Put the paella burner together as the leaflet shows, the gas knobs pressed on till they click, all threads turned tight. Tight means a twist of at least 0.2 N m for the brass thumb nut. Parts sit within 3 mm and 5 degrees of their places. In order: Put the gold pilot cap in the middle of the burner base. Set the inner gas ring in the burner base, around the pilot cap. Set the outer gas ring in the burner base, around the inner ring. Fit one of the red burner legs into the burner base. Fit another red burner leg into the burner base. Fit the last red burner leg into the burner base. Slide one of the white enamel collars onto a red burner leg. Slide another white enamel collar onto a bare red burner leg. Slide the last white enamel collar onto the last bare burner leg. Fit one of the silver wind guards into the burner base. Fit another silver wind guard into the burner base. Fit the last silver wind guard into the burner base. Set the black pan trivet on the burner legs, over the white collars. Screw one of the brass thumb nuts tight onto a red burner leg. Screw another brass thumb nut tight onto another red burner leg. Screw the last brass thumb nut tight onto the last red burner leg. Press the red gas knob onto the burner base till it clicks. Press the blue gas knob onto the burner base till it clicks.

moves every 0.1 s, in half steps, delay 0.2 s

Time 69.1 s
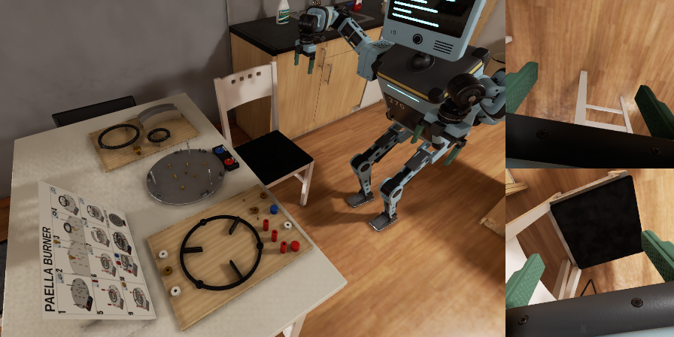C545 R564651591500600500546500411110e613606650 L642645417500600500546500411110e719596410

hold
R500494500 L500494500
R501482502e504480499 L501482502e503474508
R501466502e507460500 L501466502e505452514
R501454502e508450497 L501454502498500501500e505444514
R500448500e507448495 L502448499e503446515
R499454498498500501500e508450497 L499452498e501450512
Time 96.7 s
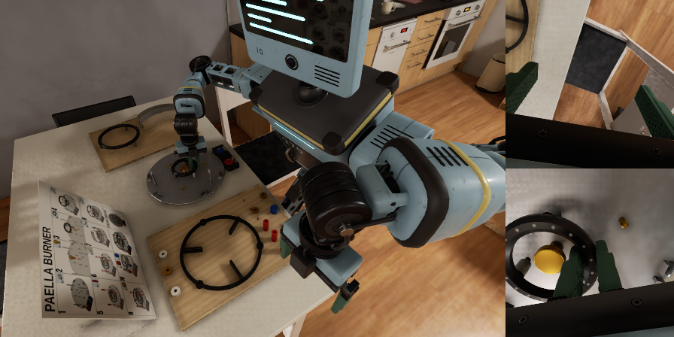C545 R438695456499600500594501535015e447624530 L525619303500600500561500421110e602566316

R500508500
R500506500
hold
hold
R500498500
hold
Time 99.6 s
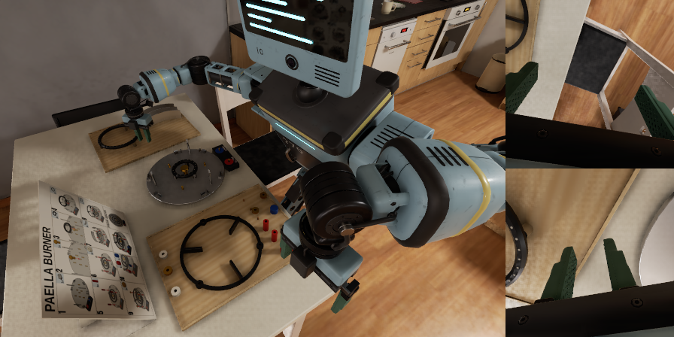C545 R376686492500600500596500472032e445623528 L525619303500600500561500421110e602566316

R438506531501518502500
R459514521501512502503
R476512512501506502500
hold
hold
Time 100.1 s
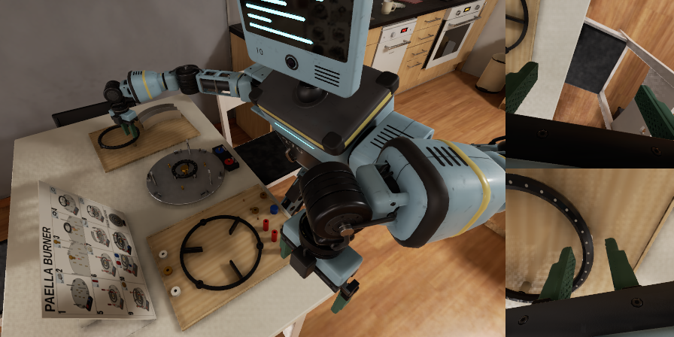C545 R359687502501600499590499456035e436625512 L525619303500600500561500421110e602566316

hold
hold
R500500500
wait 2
R499518498
R499536498503500501500
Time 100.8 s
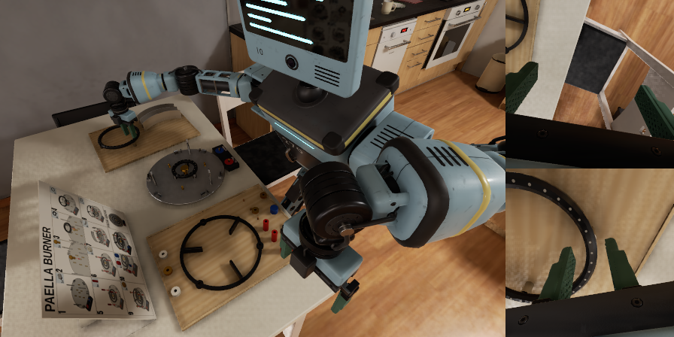C545 R359688502500600500590500456035e435626511 L525619303500600500561500421110e602566316

R500544500
R500544500500500500500
R502540499
R500534500
R500520500
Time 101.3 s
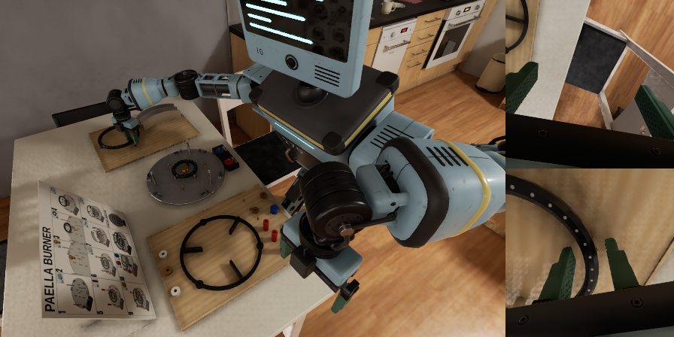C545 R359698502500600501590500456035e435629508 L525619303500600500561500421110e602566316

hold
R500500500
R500500500500500500465
hold
R500500500
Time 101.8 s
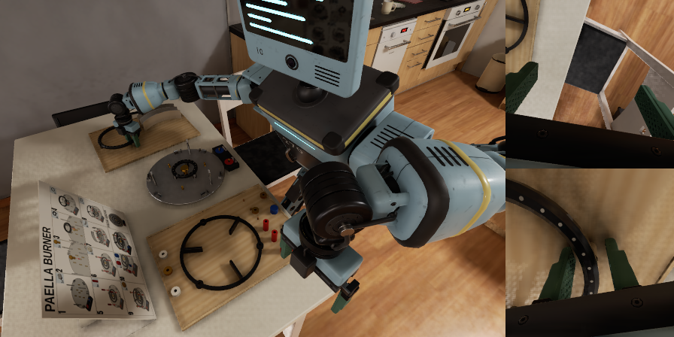C545 R359701502500600501590500456035e434632507 L526618303500600500561500421110e602566316

hold
hold
hold
R500480500
R500458500
R498440501
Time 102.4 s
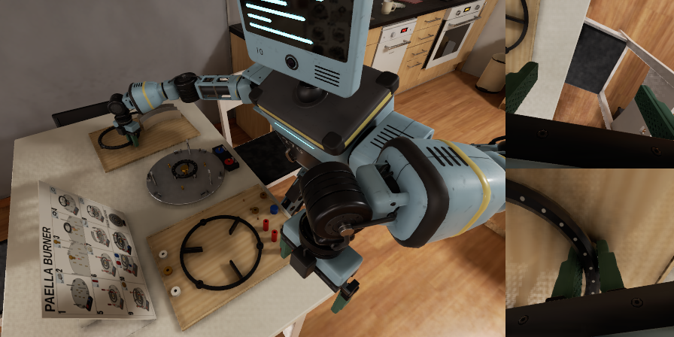C545 R359701502501600501590500456018e434632507 L525619303500600500561500421110e602566316

R502432499e505466521
R522438490501492502500e516466545
R546450482501484502500
R568468475500478500500
R580484468500476500500
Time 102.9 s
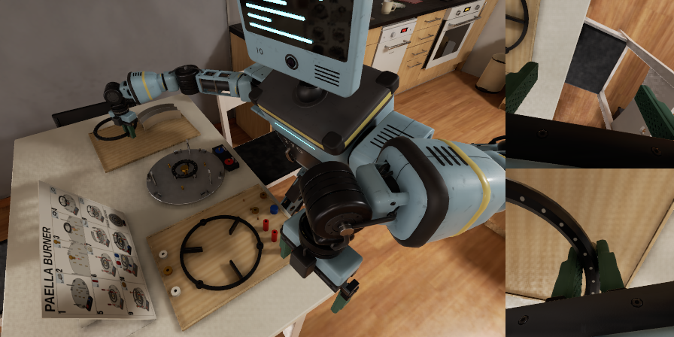C545 R361687500501600501591500458018e436625513 L525618303500600500561500421110e602566316

R587494464500472500500
R600494458500466500500
R611494452498464501500
R615492452498464501500
R616494453500462500500
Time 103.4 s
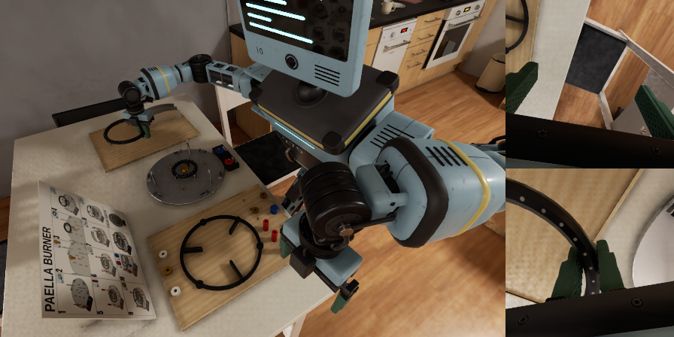C545 R383682491501600501599499483018e448622531 L525619303500600500561500421110e602566316

R613494453500462500500
R613494453500462500500
R615492452500462500500
R615492452500464500500
R615496452497464499500
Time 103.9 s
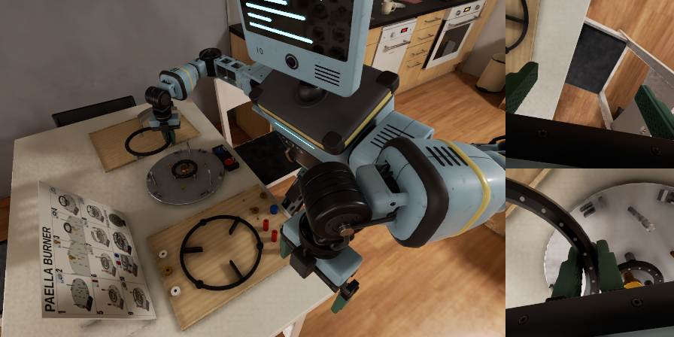C545 R415681477500600501598500519018e456619541 L525619303500600500561500421110e602566316

R607506455497464499500
R583534465500472500500
R556558476500482500500
R528558488
R508544497498496501500
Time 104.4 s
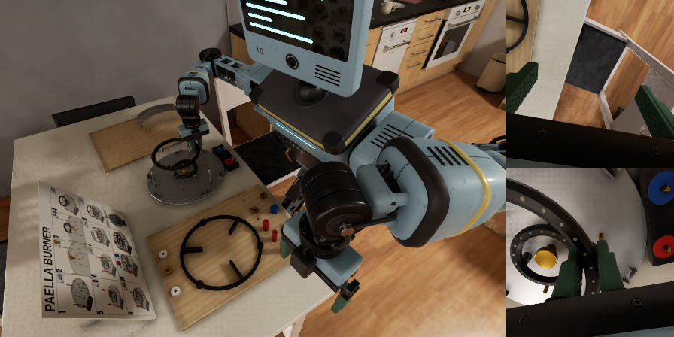C545 R443684465500600502587499549018e455620539 L526618303500600500561500421110e602566316

R500520500
hold
hold
R499498498
R499500498497502502500
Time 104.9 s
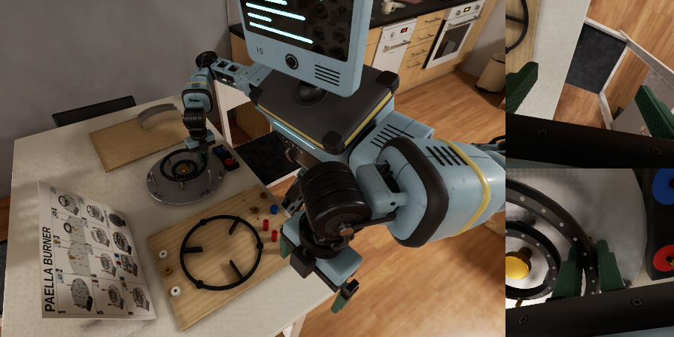C545 R447693464501600502585498553018e453623537 L525618303500600500561500421110e602566316

R499504498
R499506498498502504500
R499508498
R500508500
R500508500
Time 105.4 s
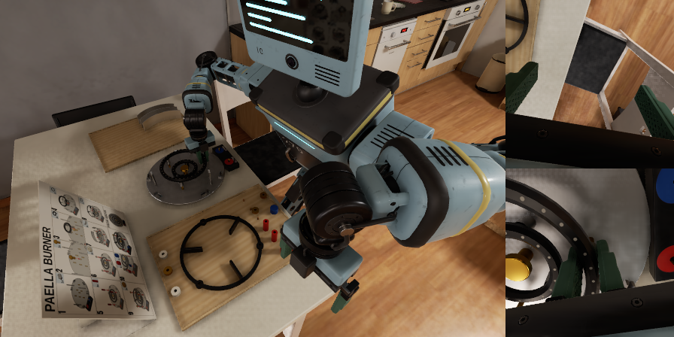C545 R446695463500600501586500552018e453623537 L525619303500600500561500421110e602566316

R499508498
R499508498
R500508500
R500508500
R500506500
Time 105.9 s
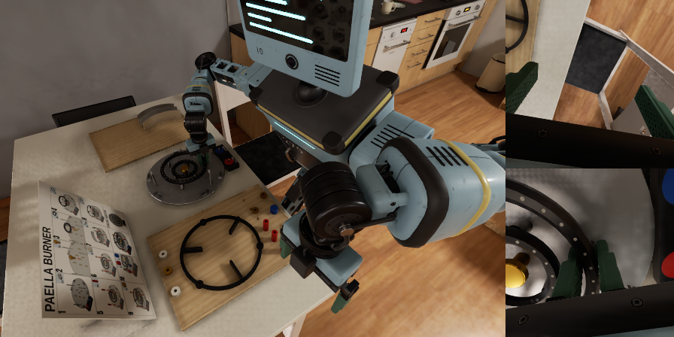C545 R446698463500600501586500552018e453623537 L525619303500600500561500421110e602566316

R500506500
R500506500
hold
hold
R499502498498500501510
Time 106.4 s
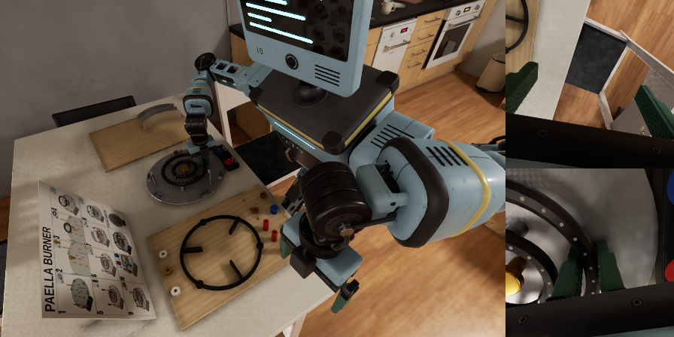C545 R447700463500600501586500552018e452624537 L525619303500600500561500421110e602566316

R499502498498500501508
hold
R501500502
R501494502
R500474500502500499500
R500452500
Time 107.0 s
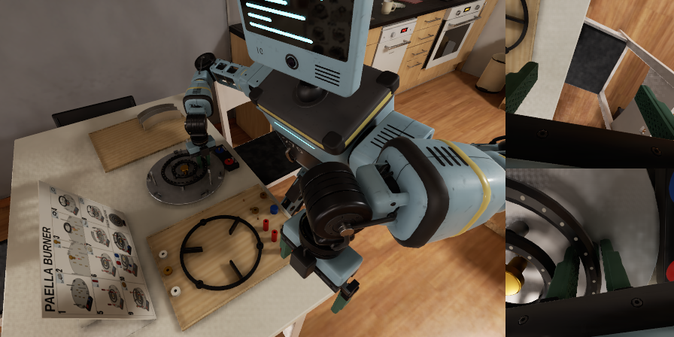C545 R446700463499600500586500552026e452624537 L525619303500600500561500421110e602566316

R500434500
R499422496
R501416484
R504424463502500499505
R507452429502502499500
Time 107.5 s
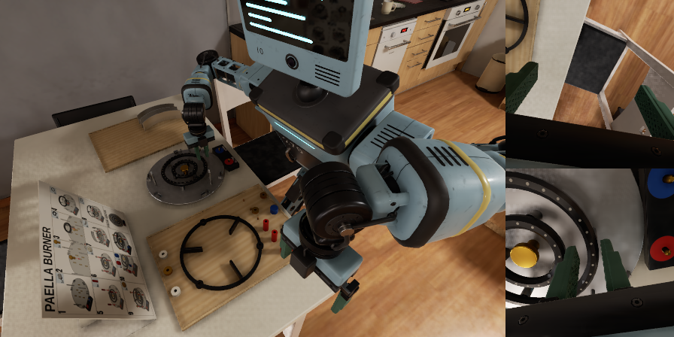C545 R446686463500600501586500552026e454621538 L526619303500600500561500421110e602566316

R510482398500502500507e421522394
R515502385500502500500
R521510383
R533514387500502500500
R544514392
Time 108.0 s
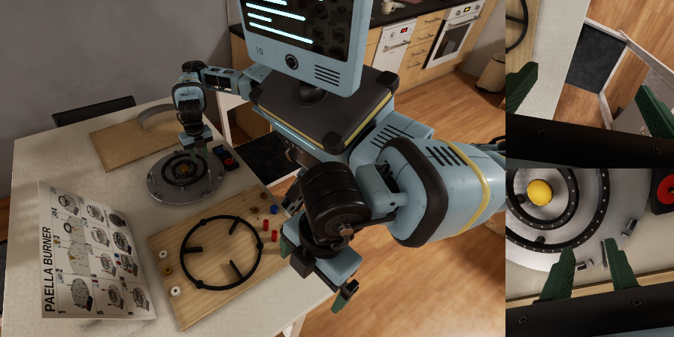C545 R449675441500600501586499551035e438625517 L525619303500600500561500421110e602566316

R555514396498502501500
R565514401497502499500e491518375
R575514409499502498500e503514374
R582514414
R590516426498502501500
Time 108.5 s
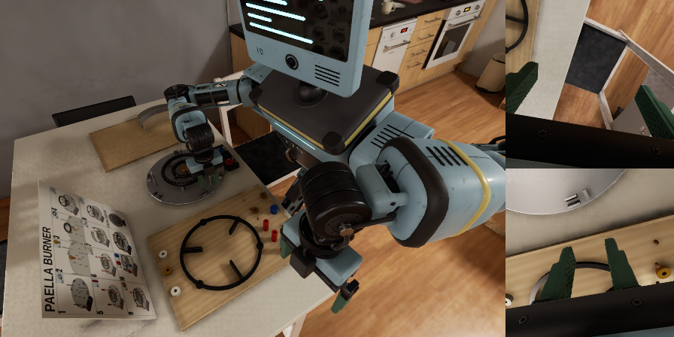C545 R462679411500600501587499549035e429632480 L525618303500600500561500421110e602566316

R598514437
R603512445499502498500
R606512453499504498500
R605512459e551510406
R595512465
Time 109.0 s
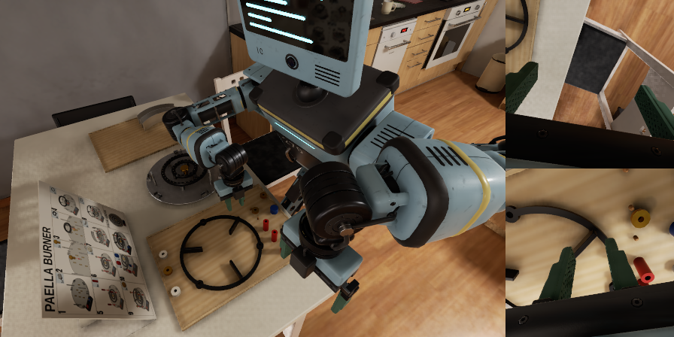C545 R487683391500600501588499547035e436638447 L525619303500600500561500421110e602566316

R572508477
R545504488
R520502494
hold
hold
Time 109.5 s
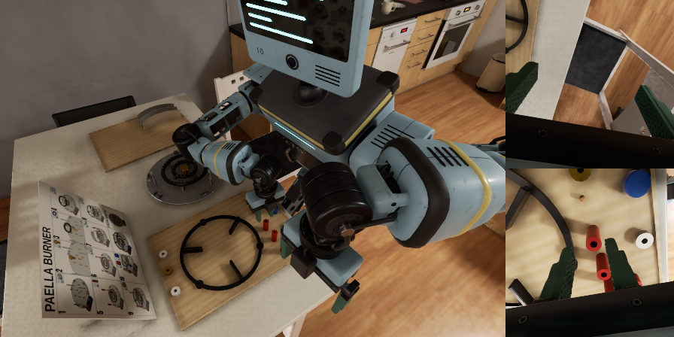C545 R510686383500600501589499546035e448640428 L526619303500600500561500421110e602566316

R498514501
R500528500499500498500
R500534500
R498536501
R500534500
